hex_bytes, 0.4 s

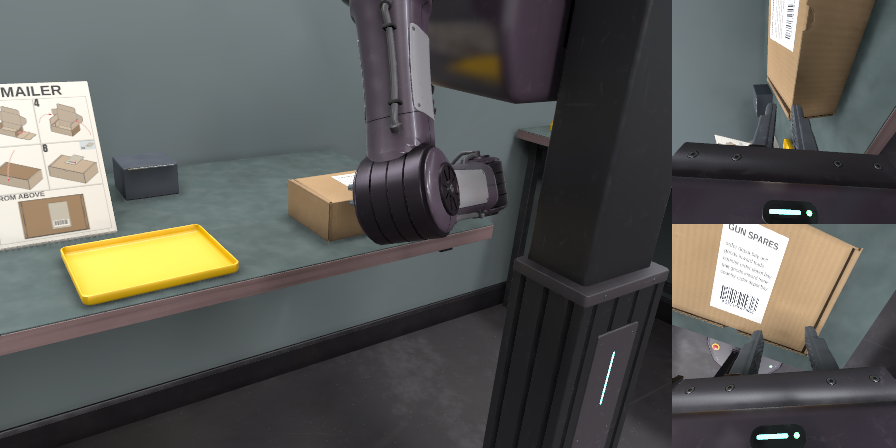R 152 309 1153, -9 99 6, 52 0 85, 47. L 54 344 1004, -59 31 74, 17 95 -26, 17. Base. Camera 447, 2 37 93, 100 -4 0

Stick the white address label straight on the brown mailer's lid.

6A9C346FA80B8117FC74646B65590B80180C7FE738800800800
